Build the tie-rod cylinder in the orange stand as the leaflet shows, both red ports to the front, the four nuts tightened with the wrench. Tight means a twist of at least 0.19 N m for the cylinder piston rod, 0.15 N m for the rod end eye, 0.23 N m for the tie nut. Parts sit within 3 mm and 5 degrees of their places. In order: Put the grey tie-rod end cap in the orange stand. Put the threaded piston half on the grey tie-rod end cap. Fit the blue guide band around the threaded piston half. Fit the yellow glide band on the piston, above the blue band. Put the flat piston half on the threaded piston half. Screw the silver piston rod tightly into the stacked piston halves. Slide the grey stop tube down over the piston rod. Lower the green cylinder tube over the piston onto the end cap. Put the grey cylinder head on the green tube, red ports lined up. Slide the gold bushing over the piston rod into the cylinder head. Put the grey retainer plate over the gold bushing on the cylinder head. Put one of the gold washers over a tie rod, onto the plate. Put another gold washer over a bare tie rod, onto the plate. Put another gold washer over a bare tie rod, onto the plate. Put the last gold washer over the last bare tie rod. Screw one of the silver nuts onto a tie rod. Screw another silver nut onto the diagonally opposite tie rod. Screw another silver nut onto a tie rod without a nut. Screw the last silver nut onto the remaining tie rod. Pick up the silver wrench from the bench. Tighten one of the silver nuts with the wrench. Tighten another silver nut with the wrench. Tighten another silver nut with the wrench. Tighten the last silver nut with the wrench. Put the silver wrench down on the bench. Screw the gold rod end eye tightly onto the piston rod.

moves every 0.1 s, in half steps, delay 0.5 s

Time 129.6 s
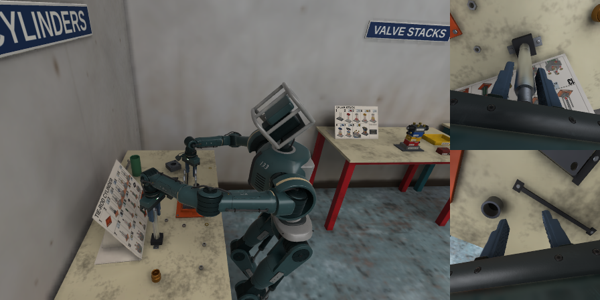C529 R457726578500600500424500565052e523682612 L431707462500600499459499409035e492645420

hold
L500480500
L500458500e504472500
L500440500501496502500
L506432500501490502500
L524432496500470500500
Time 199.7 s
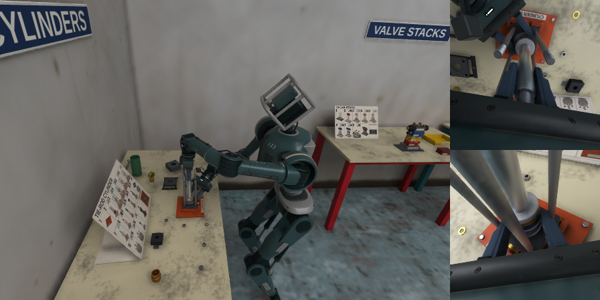C529 R461731524446552434423501563047e537718618 L461694522499600499480499402025e509637464

L498504505504616498500
L500504506504616498500e501506497
L500504506504616500500
L500504506504616498500
L500504506504616498500
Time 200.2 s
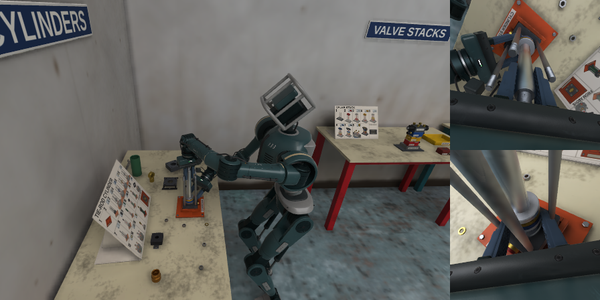C529 R461731524446552434423501563047e537718618 L461694522499600500408499461025e509639463

L502504504504616498500e499506498
L502504506504616498500
L502504506504616498500
L502504504504608498500e499508498
L502506504504568498500
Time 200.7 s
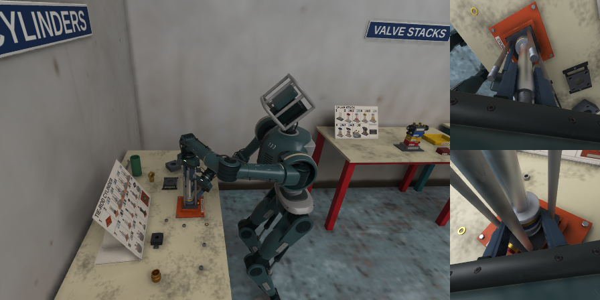C529 R461731524446552434423501563047e537718618 L461694522499600500431500572025e508642464

hold
L502504504503504497500
hold
hold
L503504503504500498510
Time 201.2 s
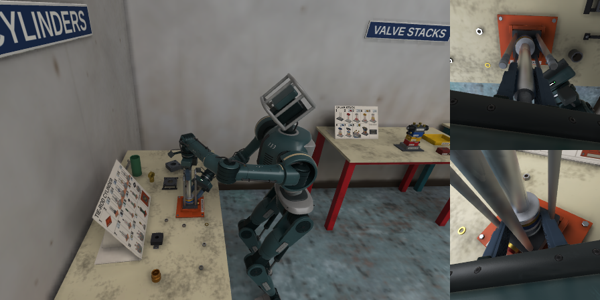C529 R462731524446552434423500564047e537718618 L461694522499600500525501597025e508643464

L502504504504500498506
hold
hold
L499504498501492497500
L499502498501452497500
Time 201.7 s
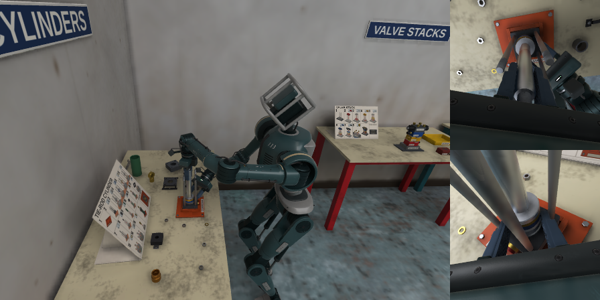C529 R462731524446552434423501563047e537718618 L461694522500600500529500596025e508643464

L499502498500408500500
L499502498500388500500e501490497
L497500499500386500500
L497500499499386498500
L499500498499386498500e502492499
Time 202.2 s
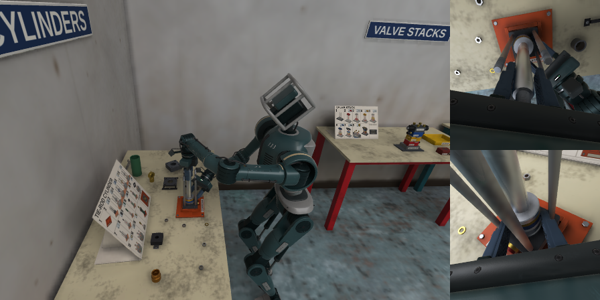C529 R462731524446552434423501563047e537718618 L461695523500600501527499596030e508643464

L500500500500384500500
L500500500500384500500
L499502498499386498500e504490498
L501502497499386498500
L500500500500386500500
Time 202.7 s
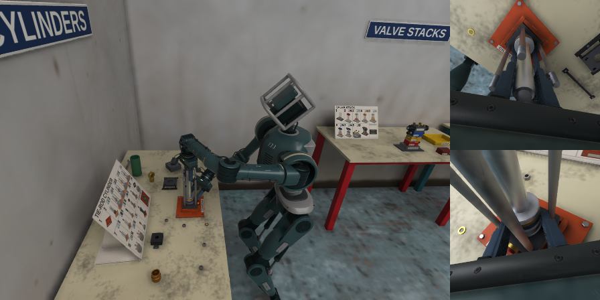C529 R462731524446552434423501563047e537718618 L461695522500600501435499576031e508642463

L500500500500386500500e501490502
L499500498501384497500
L499500498501384497500e503488501
L500502500499386498500
L500500500498386501500
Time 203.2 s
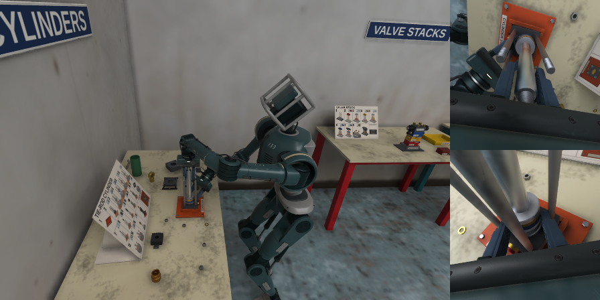C529 R462731524446552434422501563047e537718618 L461695522499600501406499466031e509640463

L500500500500386500500e502486504
L498500501502386499500
L498502501499384498500
L500502500499384498500e503484507
L500500500500386500500
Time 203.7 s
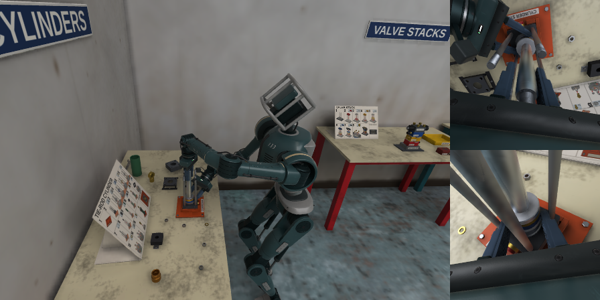C529 R461731524446552434422501563047e537718618 L461695522499600500487500401031e509637464

L498500501500386500500
L498500501499386498500
L498500501499394498500e503486507
L497500499500434500500
L499502498500476500500
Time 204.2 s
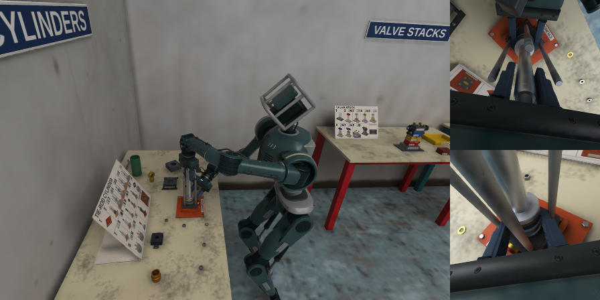C529 R461731524446552434422501563047e537718618 L461695523500600500582500443031e510633465

L499502498
hold
L498500501500502500469
hold
hold
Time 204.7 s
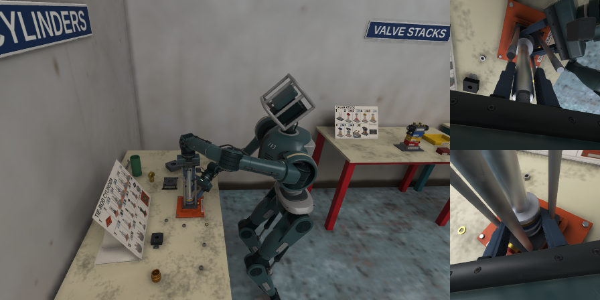C529 R461731524446552434422501563047e537718618 L461695523501600500597499523031e510631467

L503500501502500499500
L503500501502508499500
L503500501501548497500
L503500501501592497500
L502502499501612497500e498512494
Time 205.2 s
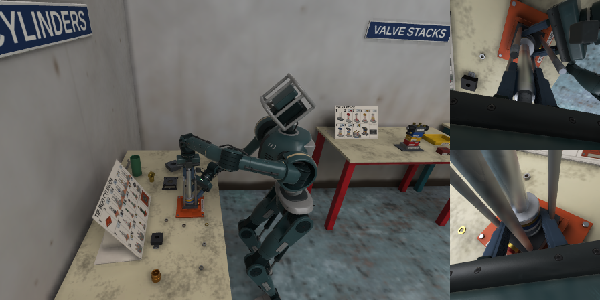C529 R461731524446552434422501563047e537718618 L461695523500600500597500523025e510631467

L502502499502616499500
L502502499502614499500
L500502500500614500500e498512496
L500502500500614500500
L500502500500616500500e498510496
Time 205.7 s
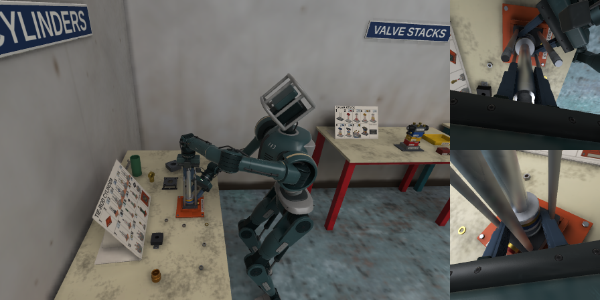C529 R461731524446552434423501563047e537718618 L461695523499600500599501487025e510633466

L498502501502616499500
L498502501502616499500e500512494
L499502503503616501500
L499502503503616501500e500510494
L498502505503614501500
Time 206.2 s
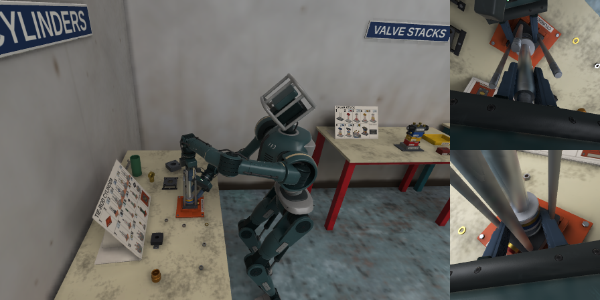C529 R461731524446552434423501563047e537718618 L461695522499600499525499403025e509636464

L498502505504614500500e498510496
L500504504504616500500
L500504504504616498500
L500504504504616498500e497512499
L500504504504616498500
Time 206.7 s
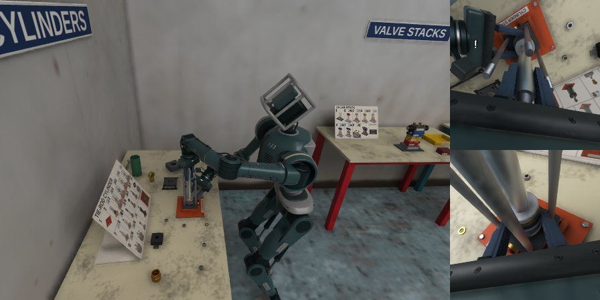C529 R461731524446552434423501564047e537718618 L461695522499600499425499434025e509639464

L500504504504616498500e501506497
L500504504502616499500
L500504504502616499500
L500504504503616501500e499508498
L502504504504616500500
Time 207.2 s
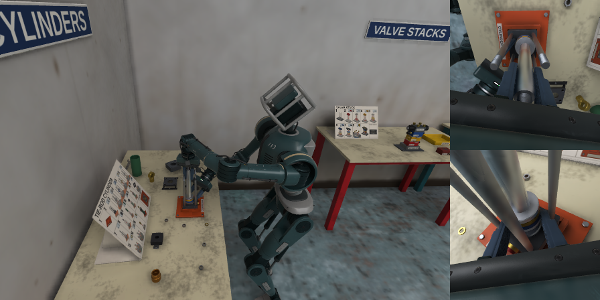C529 R461731524446552434423501563047e537718618 L461695522499600500406499535025e508642463

L500504504504608500500
L500504504504568500500
hold
hold
L500504504504502500500
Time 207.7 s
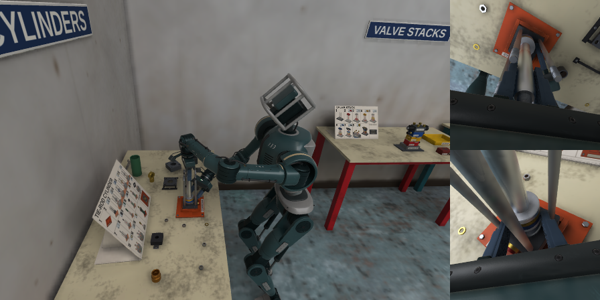C529 R461731524446552434423500564047e537718618 L461695522500600500488500599025e508643464

hold
L500504504504502500510
L500504504504500500506
hold
hold
L499502498502492499500
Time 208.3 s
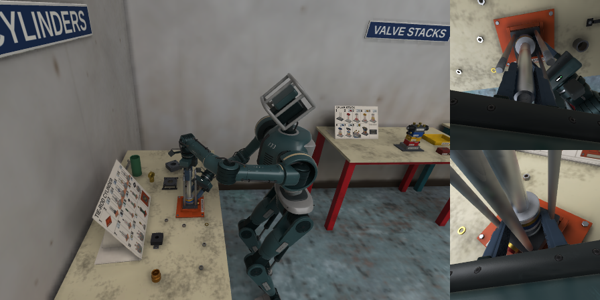C529 R462731524446552434423500564047e537718618 L461695522500600499529500596025e508644464

L497502499500452500500e503492497
L497502499499408498500
L499500498499390498500
L499500498500386500500e501490497
L499500498500384500500
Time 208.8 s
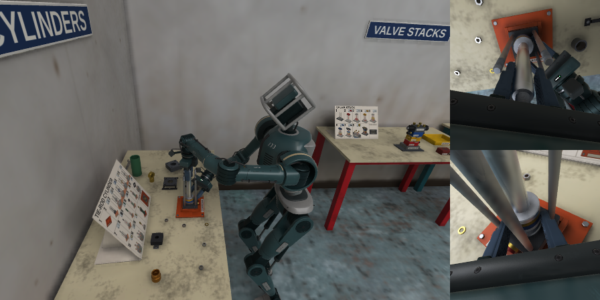C529 R462731524446552434423500563047e537718618 L461695523500600501528499596031e508644464

L499500498499384498500
L499502498499386498500e502492499
L500502500500386500500
L500500500500386500500
L499500498499386498500e503488501
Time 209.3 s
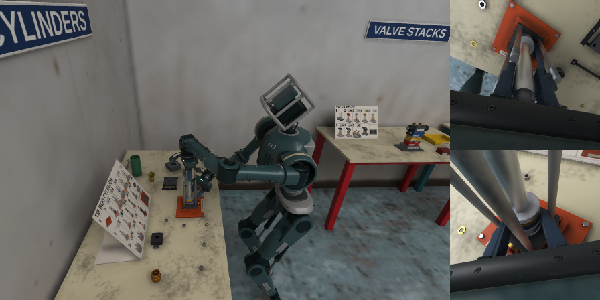C529 R462731524446553434423500563047e537718618 L461695522500600501443499582031e508642463

L499500498499386498500
L500500500500386500500
L500500500500386500500e501490502
L499502498501384497500
L500502500501384497500e502488504
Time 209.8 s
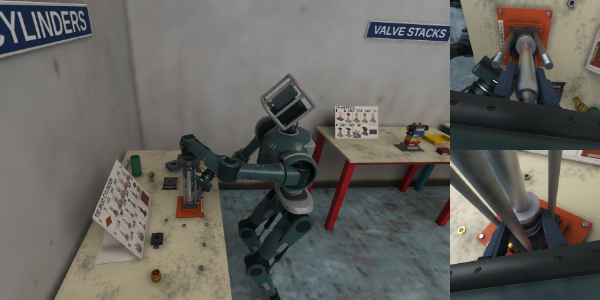C529 R462731524446552434422500563047e537718618 L461695522499600501401499487031e509640463

L500502500499386498500
L498500501500386500500
L498500501500386500500e502488504
L500500500499386498500
L500500500499386498500
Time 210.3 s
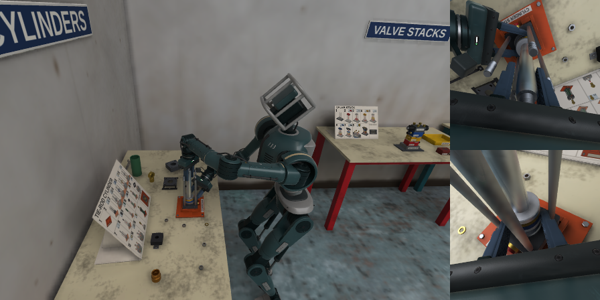C529 R462731524446553434422500563047e537718618 L461695522499600501456500410031e509638463

L498502501500386500500e502486506
L498502501500384500500
L500500500499384498500
L497500499500394500500e502486506
L497500499500434500500
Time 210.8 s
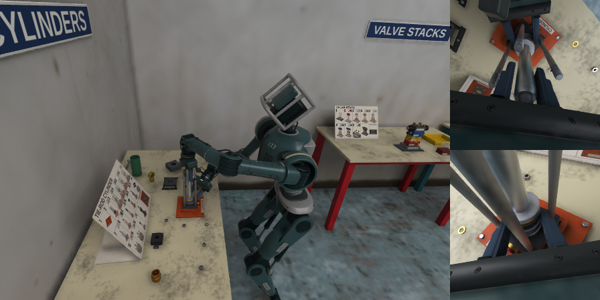C529 R462731524446552434422500563047e537717618 L461695523500600500567500426031e509635465

hold
hold
L500502500500500500500
hold
hold
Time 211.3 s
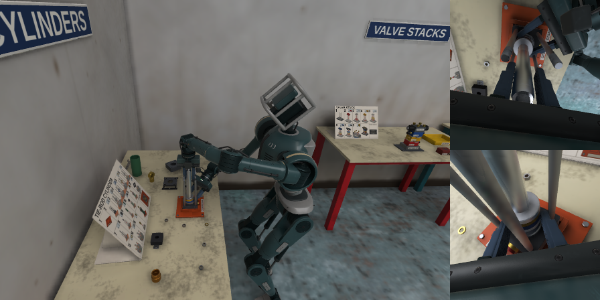C529 R462731524446552434422500563047e537718618 L461695523500600500598500519031e510631466

L497500499500500500469
hold
hold
hold
L503500501501510497500
L503502501501550497500
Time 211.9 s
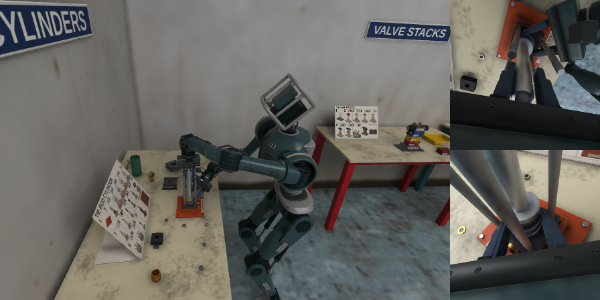C529 R462731524446552434422500563047e537718618 L461695523500600500597500523026e510631466

L503502501501592497500e498512496
L503502501501610497500
L502502499501614497500
L502502499502616499500e498510494
L502502499502616499500
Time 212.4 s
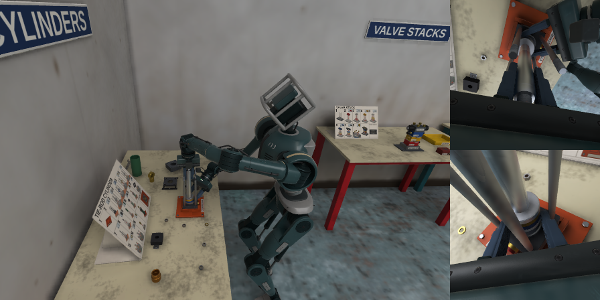C529 R462731524446552434422500563047e537718618 L461695522499600500599501515025e510631466

L500502500500616500500
L500502500502614499500e497512497
L498502501502614499500
L499502503502616499500
L499502503503616501500e498508496
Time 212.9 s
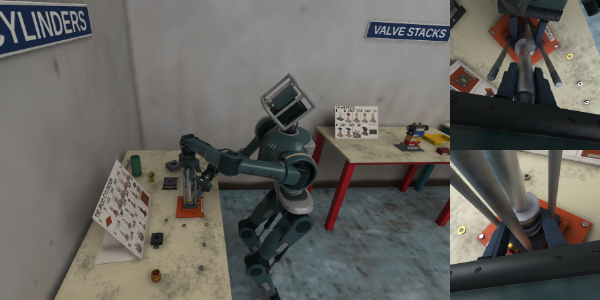C529 R461731524446552434423500563047e537718618 L461695522499600500563500422025e509635465

L499502503503616501500
L500502504503616501500
L498504505504616498500e500512496
L498504505504616498500
L498504505504616500500
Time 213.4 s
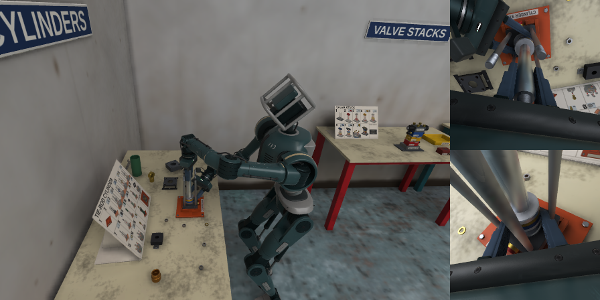C529 R461731524446552434423501563047e537718618 L461695522499600499450499413025e509638464

L500504504506616500500e501510491
L500504504506616498500
L500504506504616498500
L500504506504616498500e498510501
L500504506504614498500
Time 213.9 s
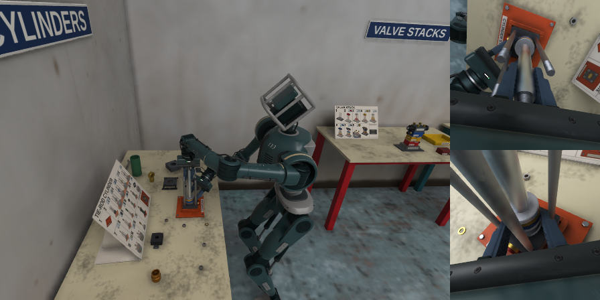C529 R461731524446552434423501564047e537718618 L461695522499600499400499504025e508641463

L502504506504616498500
L502504506504616498500e500506500
L502504504504608498500
L502504504504568498500
L502504504504524498500
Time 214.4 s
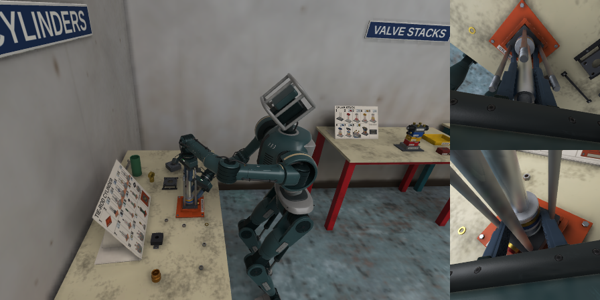C529 R462731524446552434423501563047e537718618 L461695522500600500457500590025e508643464

hold
hold
R497504497500500500510
R497504497500500500505
hold
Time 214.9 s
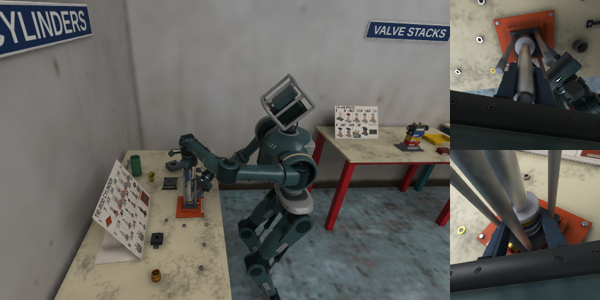C529 R462731524446552434423500563047e537718618 L461695522500600500529500596025e508644464

hold
hold
hold
L501502502
L503500503
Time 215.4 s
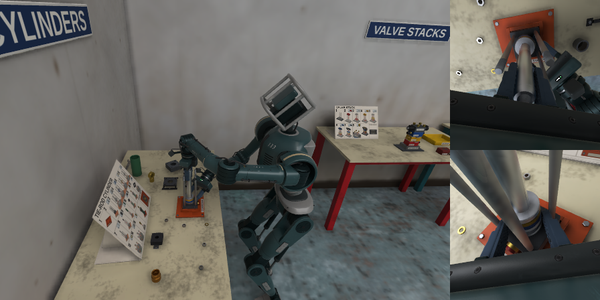C529 R462731524446552434423500563052e537718618 L461695522500600500530500596025e508644464

L504498505
L504496505
L504496505
L504496505
hold
L502496506
L502498506
hold
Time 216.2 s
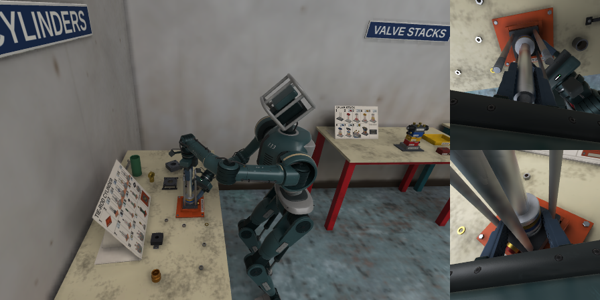C529 R461731524446552434423500563052e537718618 L462695523501600500529499596025e508644464

L500500500
hold
hold
R498502501500500500491
hold
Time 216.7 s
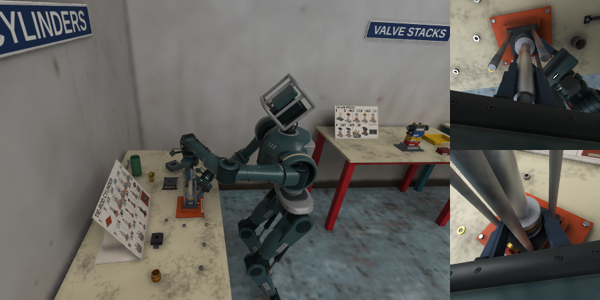C529 R461731524446552434423500563052e537718618 L462695524501600500529499596025e508644464

hold
hold
R498500501502500499491
hold
R498500501500500500500
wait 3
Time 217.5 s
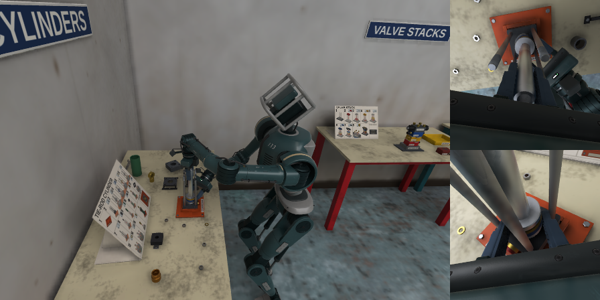C529 R461732524446552434423500563049e537718618 L462695524501600500529499596025e508644464

L501500502501510502500
L501500502501550502500
L501500502502586499500e500502500
L500500500502566499500
hold
L500500500502510499500
hold
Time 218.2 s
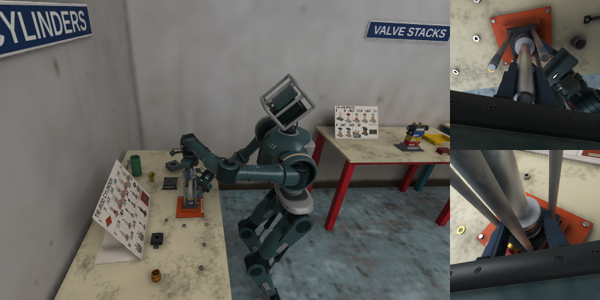C529 R461731524446553434423500564049e537718618 L462695524500600500535500594024e508644464

hold
R497500499500496500510
R497500499500496500503
hold
hold
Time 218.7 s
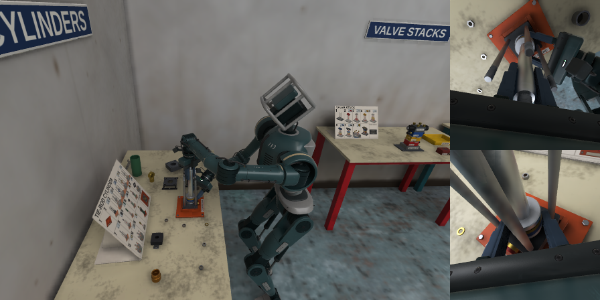C529 R461731524445553435424501565049e538718617 L462695524501600500565500576025e508644464

hold
hold
hold
L497498499
L497498497
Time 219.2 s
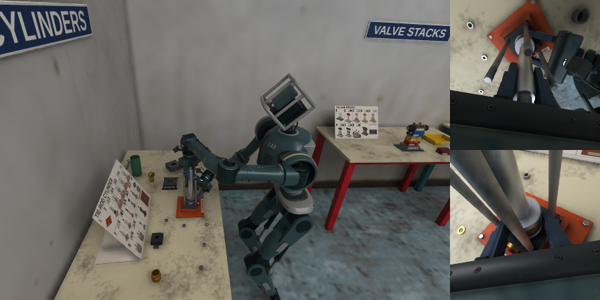C529 R462732524446553434423501563052e537718618 L463695524501600500567500574025e508644464

L496498495
hold
L496500495
L498502496
hold
L499504498
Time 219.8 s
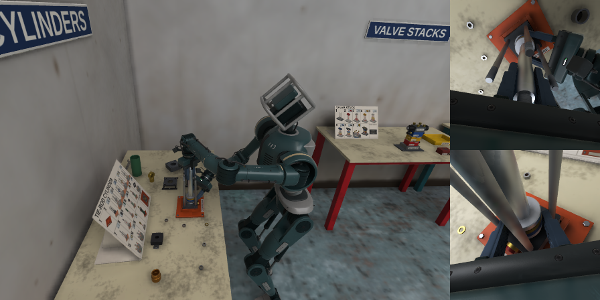C529 R462732524447553434422501563052e537718618 L462695524501600501567499574025e508644464

hold
hold
L497502499
L497500499
L499498498
L499496498
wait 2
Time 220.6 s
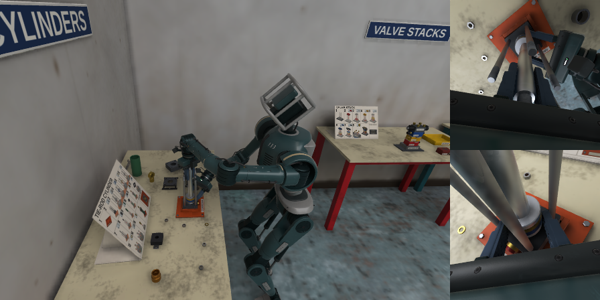C529 R462732524447553434422501563052e537718618 L462695523501600501567498574025e508645463

hold
hold
L498498501
hold
hold
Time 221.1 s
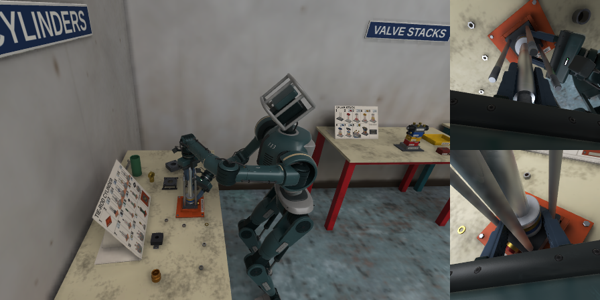C529 R462732524447553434422501563052e537718618 L462695523501600501567499574025e508645463

L499498498501500502510
L499498498501500502508
hold
L500502500
hold
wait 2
